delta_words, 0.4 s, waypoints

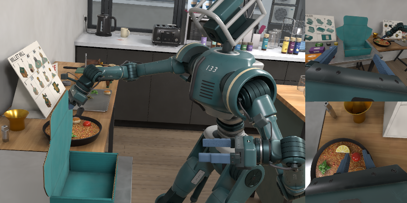R -327 552 1279, -54 82 -20, -34 1 94, 39. L 168 399 763, -96 17 21, 24 15 96, 110. Base. Camera 621, 3 34 94, 100 -8 0

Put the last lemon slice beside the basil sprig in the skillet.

R left 5 up 32 away 80 cw 15 tipright 1 L right 0 B500500500
